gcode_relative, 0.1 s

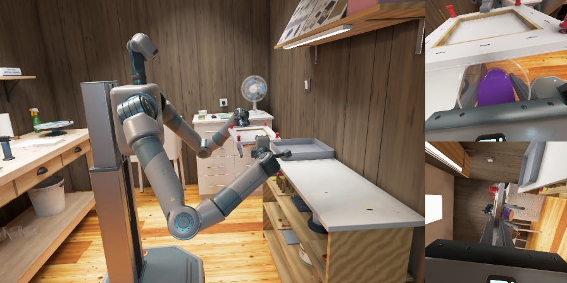R 555 -118 1008, 11 99 7, 0 7 -100, 13. L 551 27 903, 2 -76 -65, -100 -2 0, 78. Base. Camera 288 -1219 1303, 6 97 -25, 100 -8 -5

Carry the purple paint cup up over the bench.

T1 G91 G1 X0.1 Y0.0 Z6.0 A0.0 B0.0 C0.0 S8.1
T2 G91 G1 X0.1 Y0.1 Z-4.1 A0.0 B0.0 C0.0 S76.5
